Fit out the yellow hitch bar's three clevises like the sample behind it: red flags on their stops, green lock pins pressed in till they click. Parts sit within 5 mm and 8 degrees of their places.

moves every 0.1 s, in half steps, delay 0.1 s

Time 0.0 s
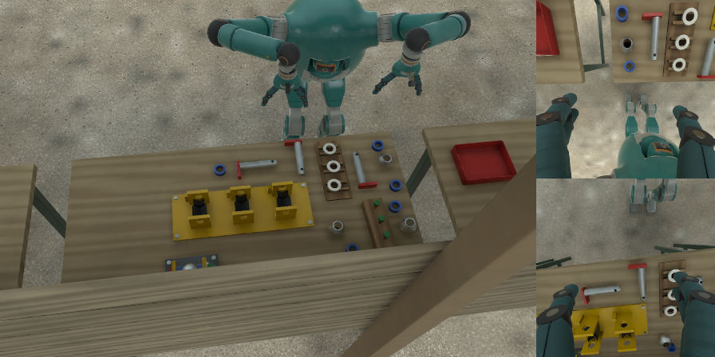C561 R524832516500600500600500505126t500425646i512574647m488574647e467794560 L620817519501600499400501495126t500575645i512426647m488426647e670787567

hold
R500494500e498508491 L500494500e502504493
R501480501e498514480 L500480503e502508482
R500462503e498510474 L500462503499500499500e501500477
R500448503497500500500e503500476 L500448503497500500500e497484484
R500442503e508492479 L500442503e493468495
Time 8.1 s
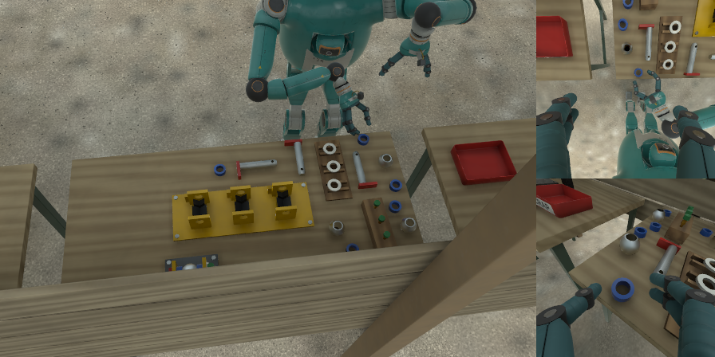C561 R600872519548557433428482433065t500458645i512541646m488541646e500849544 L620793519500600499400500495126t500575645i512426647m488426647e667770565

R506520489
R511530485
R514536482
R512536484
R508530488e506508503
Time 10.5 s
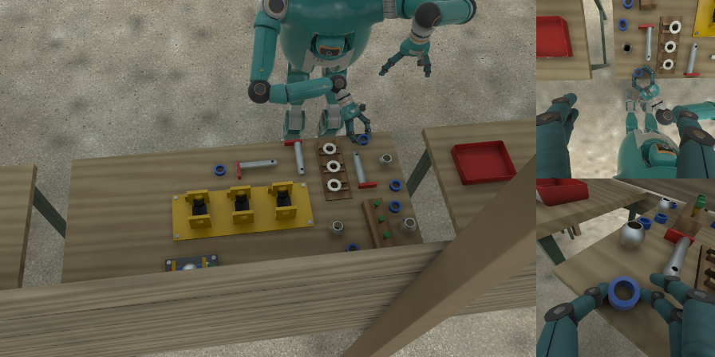C561 R604883514548557433428482433046t500470646i512541646m488524648e501854546 L620793519500600499400500495126t500575645i512426647m488426647e667770565

R500500500
R500490500
R500478500
R501454499
R500436500e505462482
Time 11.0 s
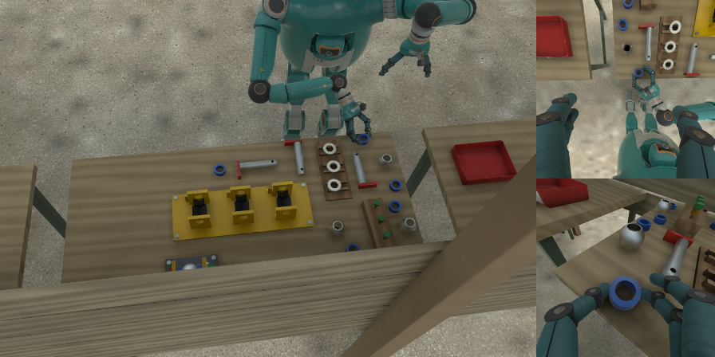C561 R604881514548557433428482433045t500471645i512541646m488526648e502853545 L620793519500600499400500495126t500575645i512426647m488426647e667770565

R500424500e507452478
R500420500e509452481
R501416499e511452482
R501416499e511450482
R500432500e509460486
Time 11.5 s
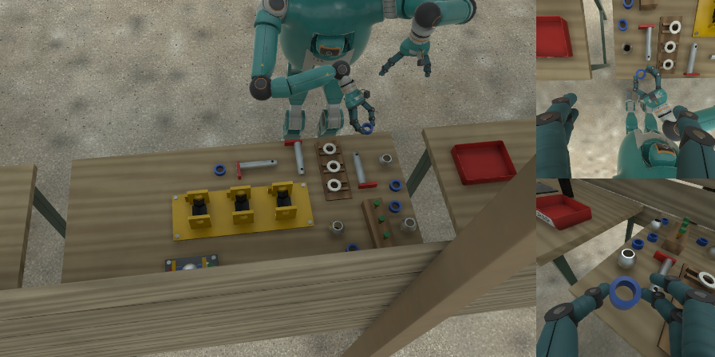C561 R604862514548557433428482433045t500471645i512541646m488526648e503842540 L620793519500600499400500495126t500575645i512426647m488426647e667770565

R499454499e506472492
R500476500
R500492500
R500498500
hold
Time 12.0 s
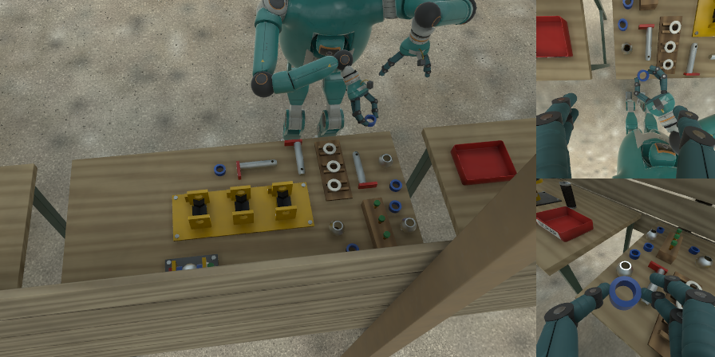C561 R604851514548557433428482433045t500471645i512541646m488526648e505835538 L620793519500600499400500495126t500575645i512426647m488426647e667770565

hold
B502498500
B505495501
B509490501
B512486502
B516483502
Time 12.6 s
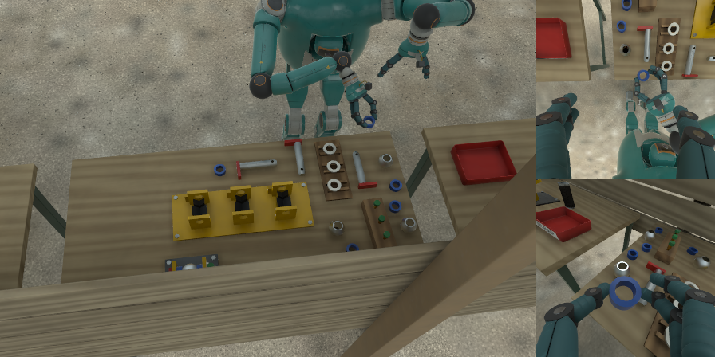C561 R601851512548557433428482433045t500471645i512541646m488526648e503835536 L618793516500600499400500495126t500575645i512426647m488426647e666770563

B519479503
B522476503
B525473503
B527470504
B529467504
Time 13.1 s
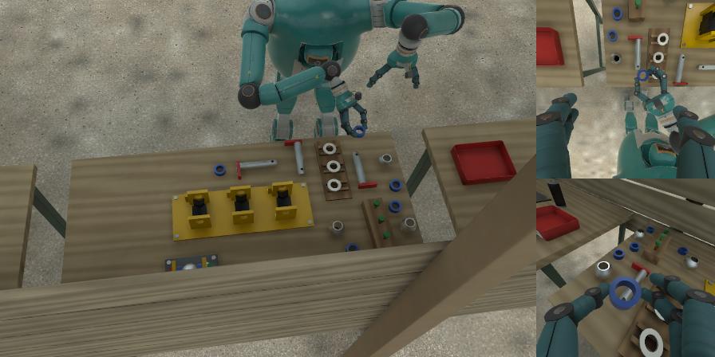C561 R591851500549557434429482432045t500471645i512541646m488526648e493835524 L607793505500600499400500494126t500575645i512426647m488426647e655770553

B532465504
B534464504
B534463505
B535462505
B535461505
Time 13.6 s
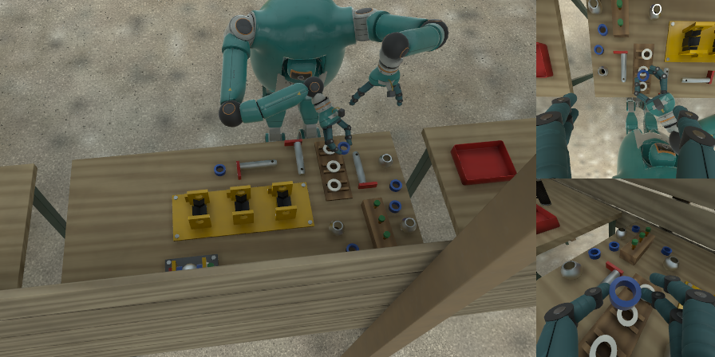C561 R575851482550557435430482431045t500471645i512541646m488526648e477835505 L591793486500600499400500492126t500575645i512426647m488426647e639770536

B536461505
B535462505
B535462505
B533463505
B532465504
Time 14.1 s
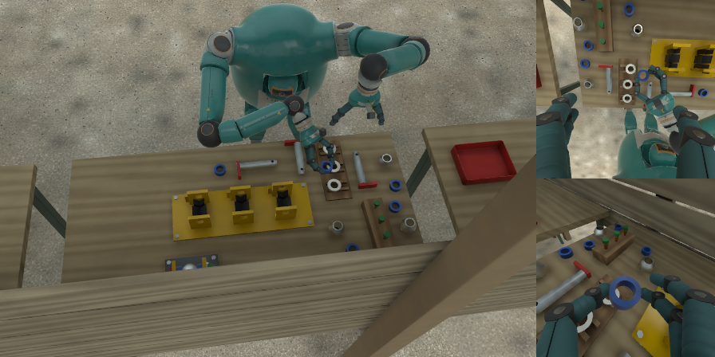C561 R558851462551557436431482430045t500471645i512541646m488526648e460835483 L574793467500600499400500490126t500575645i512426647m488426647e621770518

B530467504
B528469504
B526472504
B523475503
B520478503
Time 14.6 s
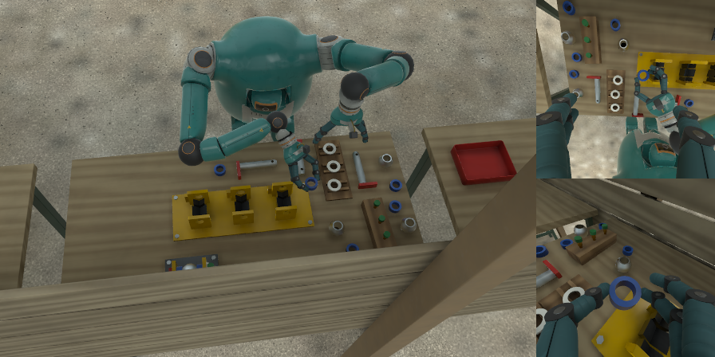C561 R544851445552557436432482429045t500471645i512541646m488526648e445835465 L560793451501600499401500489126t500575645i512426647m488426647e606770502

B517481502
B514485502
B510489501
B506493501
B503497500
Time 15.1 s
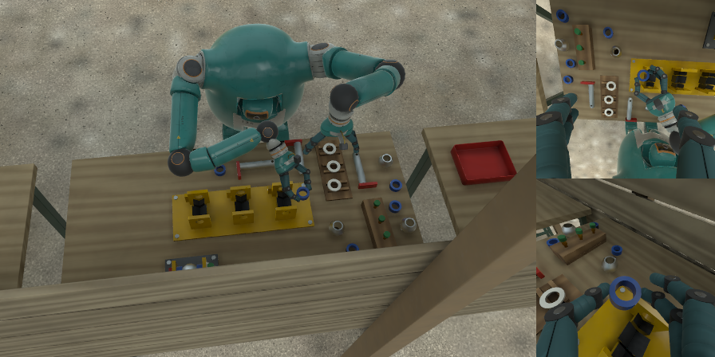C561 R538851437552557437433483428045t500471645i512541646m488526648e438835455 L554793442501600499401500488126t500575645i512426647m488426647e598770493

R501498501500502500500
R501500501
hold
hold
hold
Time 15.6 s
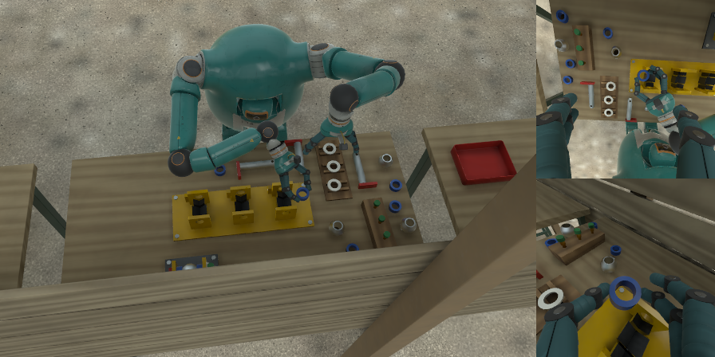C561 R538851437552557436432483429045t500471645i512541646m488526648e438836454 L554793442500600499401500488126t500575645i512426647m488426647e598770492

hold
hold
R486494499514502504500
R469488498531504507500
R449482497548508511500
R434484498561512517500e476464495
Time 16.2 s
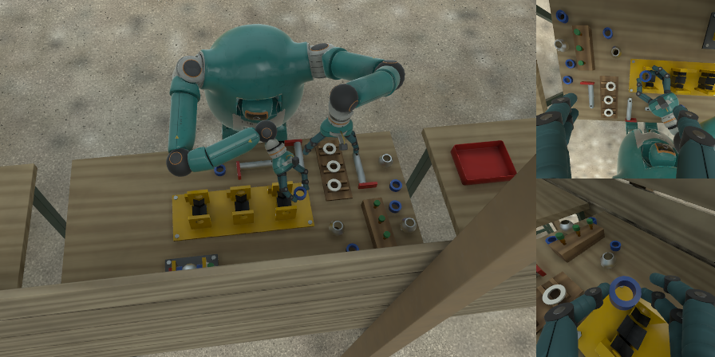C561 R535850437549565442431488428045t500471645i512541646m488526648e436834453 L554793442500600499401500488126t500575645i512426647m488426647e598770492

R422486500571514522500e479460495
R419490500574518525500
R419498500571518531500e492460497
R422502500568518533500e490440495
R421508499566520537500e492426497
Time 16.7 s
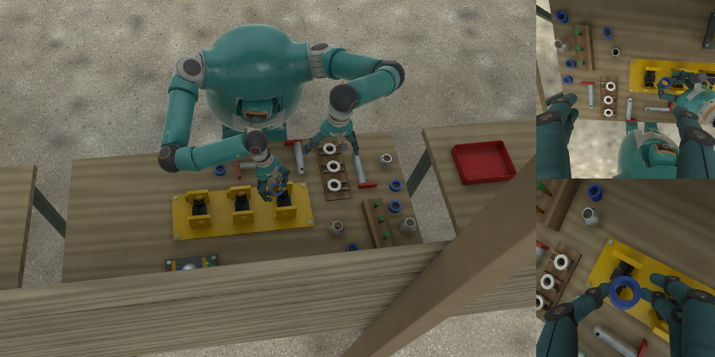C561 R514848438527595488421515440045t500471645i512541646m488526648e431825452 L553793442500600499401500488126t500575645i512426647m488426647e598770492

R421516499566522543500e506428497
R424524499564522547500e521438500
R429534499558520547500e537458499
R446538497543514539500e540482499
R466540498528508528500e536500498
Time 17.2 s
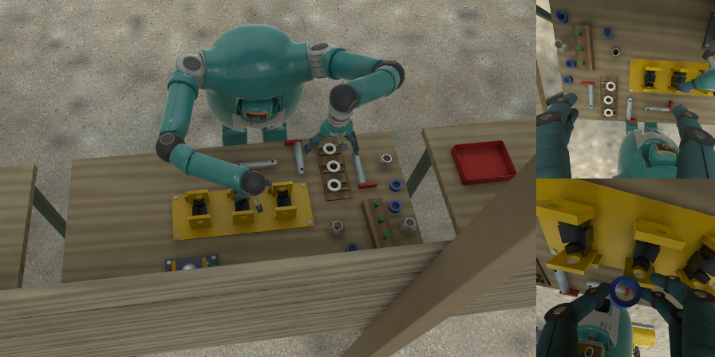C561 R493854439492590543407509465045t500471645i512541646m488526648e434809452 L553793442500600499401500488126t500575645i512426647m488426647e598770492

R483536502516504515500e523506498
R494524500e508502500
hold
R501506501
hold
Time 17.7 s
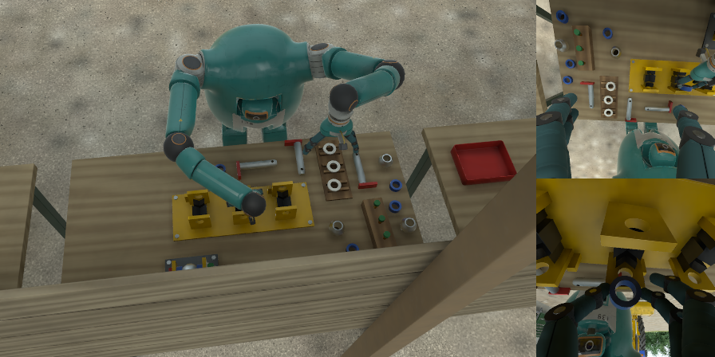C561 R488861439483581556405501470045t500471645i512541646m488526648e439809452 L553793442500600499401500488126t500575645i512426647m488426647e598770492

hold
hold
R499508501
R496518504503498500500e501502499
R494530505506496500500e504502499
R494538508506496500500e507502499
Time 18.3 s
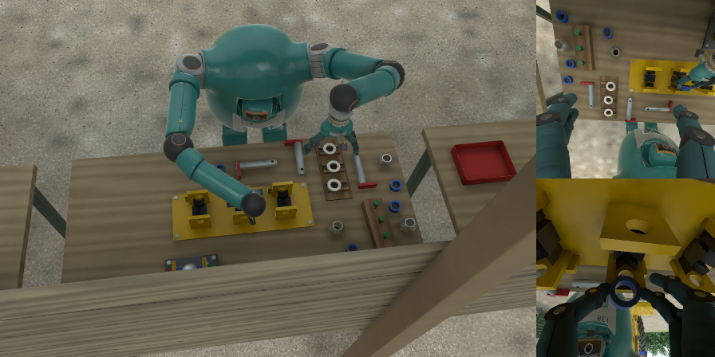C561 R488863439483581556405501469045t500471645i512541646m488526648e439809452 L553793442500600499401500488126t500575645i512426647m488426647e598770492

R495538507e503502500
R497532506503500500500e503504500
R498524504
R500514503500500500500
hold
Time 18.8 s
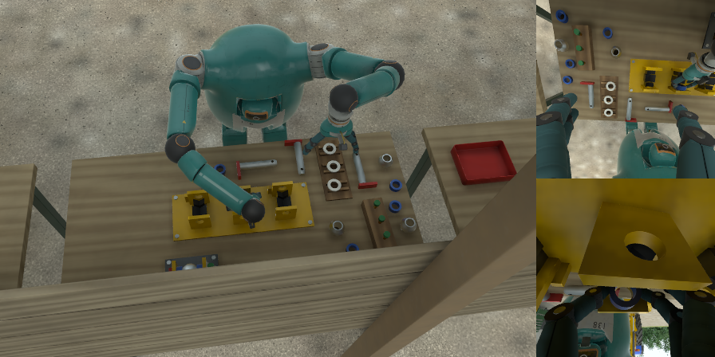C561 R487872441482579559405502468045t500471645i512541646m488526648e440811451 L553793442500600499401500488126t500575645i512426647m488426647e598770492

hold
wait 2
Rt500499500m500494499
Rt500499500m500499500
Rt500499500i500502500m500502500
Rt500498500i500503500m500503500
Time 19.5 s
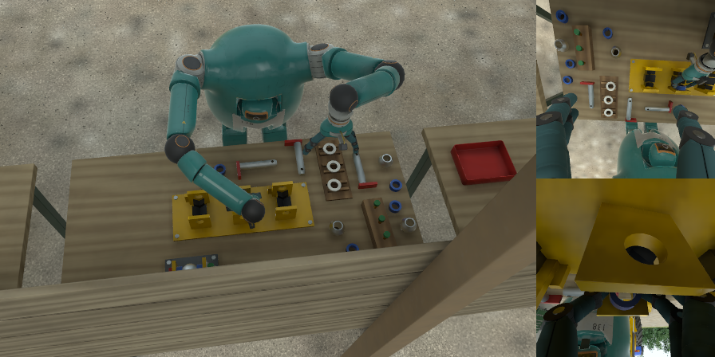C561 R486872441482579559405502468046t500470645i512541646m488526649e439811451 L553793442500600499401500488126t500575645i512426647m488426647e598770492

Rt500497500i500505500m500504500
Rt500491500i500508500m500510499
Rt500489500i500507500m500514498
Ri500503500m500511498
Ri500498500m500506498
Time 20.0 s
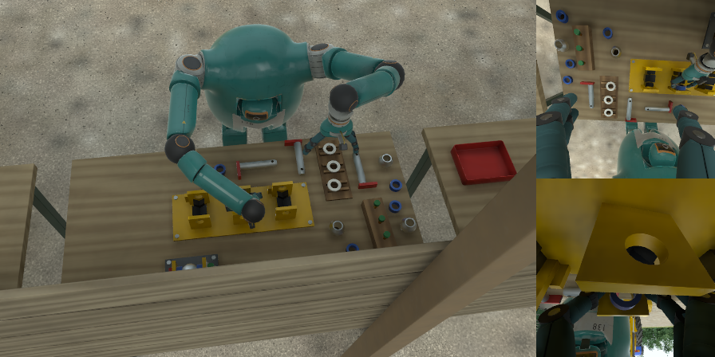C561 R487872441482579559405502468062t500463645i512548647m488536648e440811451 L553793442500600499401500488126t500575645i512426647m488426647e598770492

R501496499i500495500m500501499 L511496503500496503500t500492500i500509500m500509500
R502486496i500494500 L531492507500488506500t500488500i500512500m500512500e523492525
R502466490i500494500 L562488514501476513500t500489500i500511500m500511500e543482553
R504446486 L592486525500462518500t500491499i500511499m500511499e561482577
R498428486499490493500 L610494530502456523500t500493500i500511500m500511500e572502580
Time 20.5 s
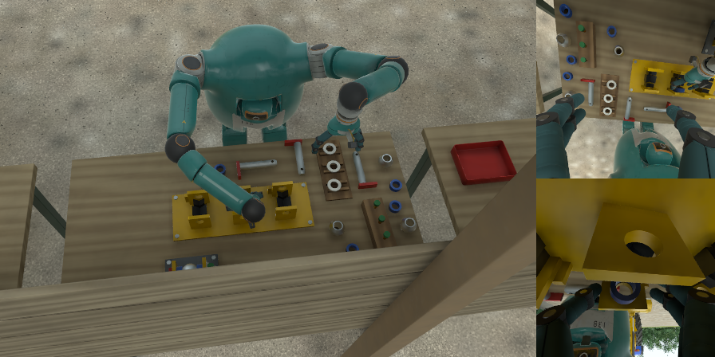C561 R487869440482579559405502468067t500458645i512543646m488541646e440809451 L560792444496600499402496479110t500564646i512437647m488437647e602768498

R482416489495476480500e475442509 L612508528503456524500t500494500i500511500m500511500e570526572
R455412495492456467500e437428514 L609524525506456524500t500494500i500512500m500512500e566536561
R425412500488436454500e400426526 L609536528510454523500t500493500i500512500m500512500
R406418504487426450500e382432539 L609548528511454525500t500492500i500505500m500505500
R396436507485422454500e376454547 L605560527511454525500t500492500i500505500m500505500
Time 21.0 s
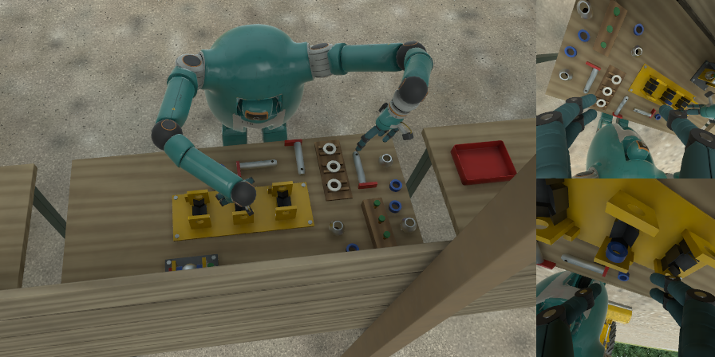C561 R478848437484586548422519440066t500458645i512541647m488541646e428794455 L589795451475597497422478441083t500554646i512454647m488454647e621774517

R389452509484418458500e374478554 L598570525514456525500t500491500
R378466508484414461500e373492566 L587576521516458523500t500501500i500503500m500503500
R374476506482414465500 L577582519517460522500t500489499i500512499m500512499
R376486506480416472500 L571590519519460524500t500497500i500501500m500501500
R378500508480414478500 L567602518523458525500i500498500m500498500
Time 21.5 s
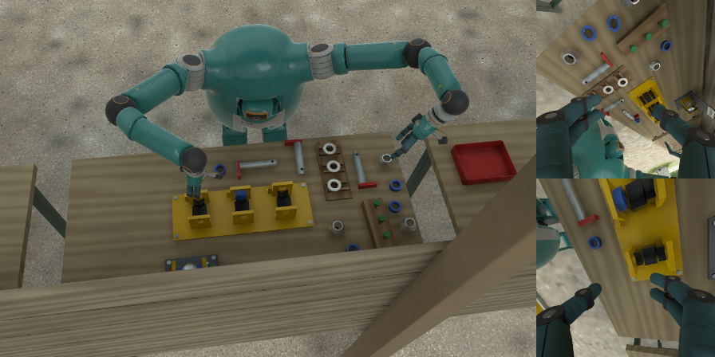C561 R448835439493597523495523403066t500458645i512541647m488541646e394787472 L613814457454589495458474413068t500546646i512461647m488461647e631786531

R379510507477412480500 L563606516524460527500t500501500
R393516507479422486500 L555612513526462525500
R425516506485444492500 L546614512528462526500
R459512502492468497500 L541618509528462526500
R486506499497486500500 L536622508530464527500
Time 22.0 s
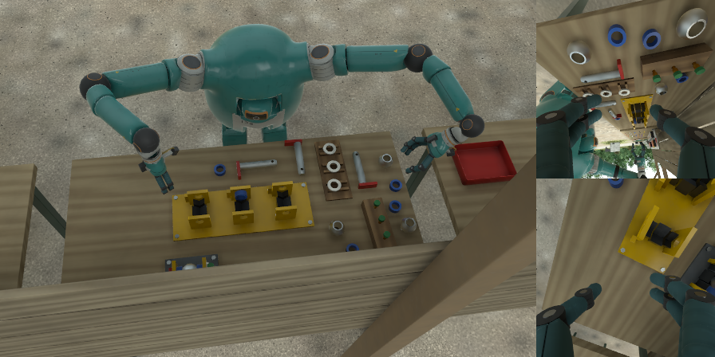C561 R420838440499600501561501421066t500458645i512541647m488541646e372791495 L628842461435576495497491400066t500542646i512459647m488459647e633794532

R499500499500496500500 L531612507529470523500
L521598505525478518500
L511572503516484512500
L504544502
L501522501501498501500
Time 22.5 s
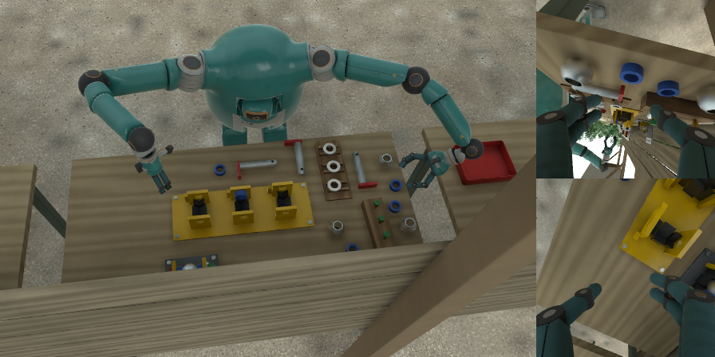C561 R418838440500600500566500425066t500458645i512541647m488541646e371791497 L635870463423563493521516404066t500542645i512459647m488459647e633808520

hold
hold
hold
hold
hold
L494508497
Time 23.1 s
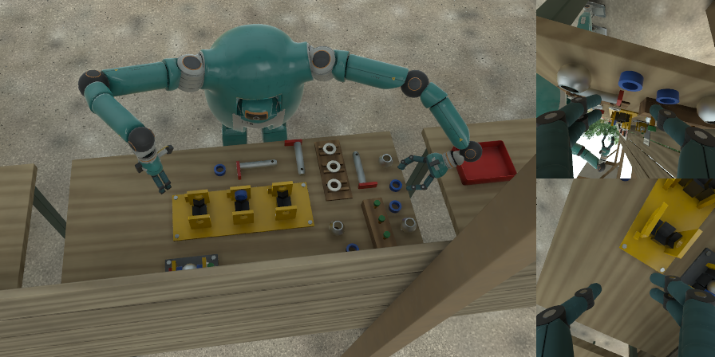C561 R418838440500600500566500425066t500458645i512541647m488541646e371791497 L635872463423563493522516404066t500542645i512459647m488459647e633810519

L489520497e497500497
L480532496e497500494
L478538496
L480538496
L485532498
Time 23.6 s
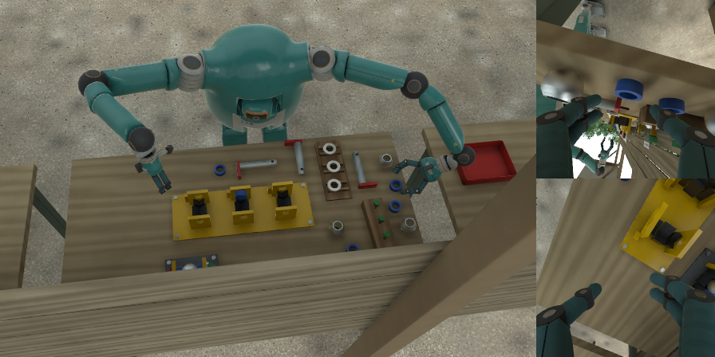C561 R418839440500600500566500425066t500458645i512541647m488541646e371791497 L631879462422563493522517404066t500542645i512459647m488459647e633811518

L490522498
L494512500
L497506500
hold
hold
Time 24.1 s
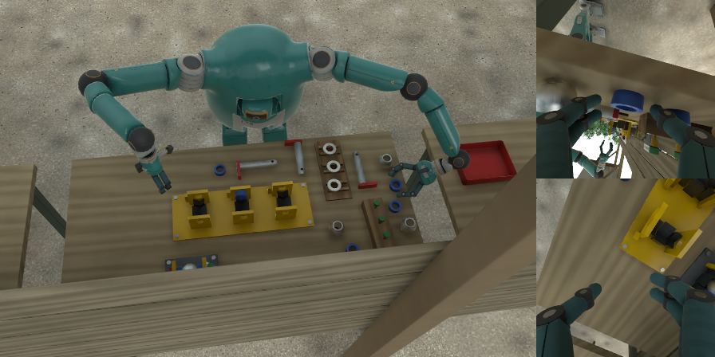C561 R418838440500600500566500425066t500458645i512541647m488541646e371791497 L629884462422563493522516404066t500542645i512459647m488459647e633812518

hold
Lt500487500i500511500
Li500511501
Lt500489500i500510501
Li500510500
Li500511499
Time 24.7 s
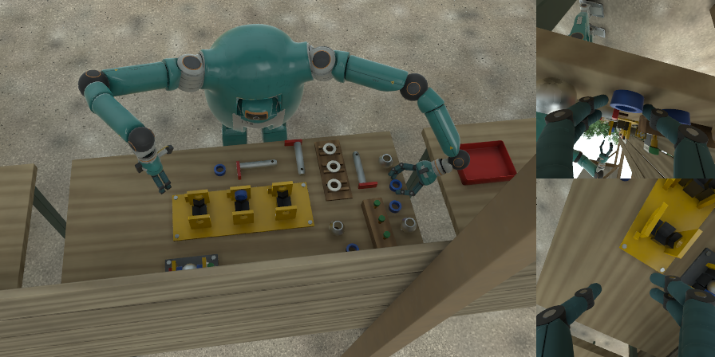C561 R418838440500600500566500425066t500458645i512541647m488541646e371791497 L629884462423563493522516404049t500530646i512469647m488459647e633812518

Li500510499
Lt500498500i500511499
Lt500496499i500512498
Lt500494498i500513497
Lt500492498i500514496
Lt500489497i500515495
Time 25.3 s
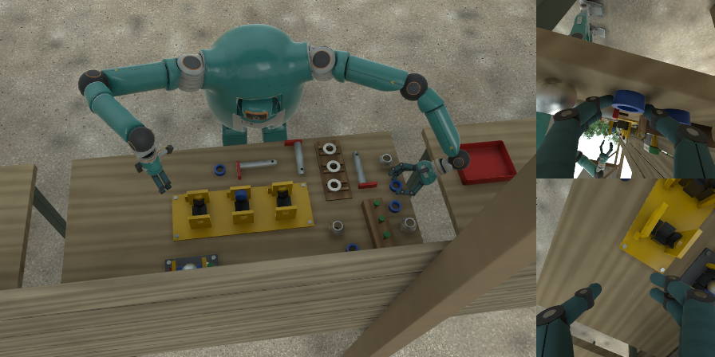C561 R418838440500600500566500425066t500458645i512541647m488541646e371791497 L629884462423563493522516404046t500531646i512477648m488459647e633812518

Lt500487497
L500498500
L500490500
L497478500499500499500
L487458498492502494500
R499500501 L473440494482506489500
